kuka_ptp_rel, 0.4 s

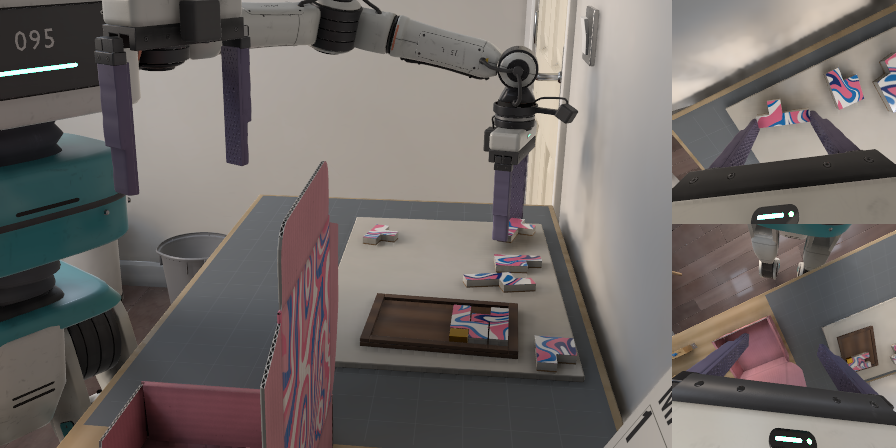R joints 114 11 -86 95 -66 96 -95, 372 12 282, 0 0 -100, 0 100 0, 128. L joints 86 83 -102 55 -81 77 -13, 355 705 39, 0 0 -100, 27 -96 0, 94. Torso joints 348. Base. Camera 1004 -509 491, -61 72 -32, 77 64 0

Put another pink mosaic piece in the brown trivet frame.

R: PTP_REL {A1 -0.01, A2 -0.02, A3 -0.01, A4 -0.05, A5 -0.01, A6 0.01, A7 -0.03}
L: PTP_REL {A1 1.89, A2 1.37, A3 3.26, A4 17.64, A5 -5.60, A6 3.20, A7 -4.38}
L: GRIP(89.0)
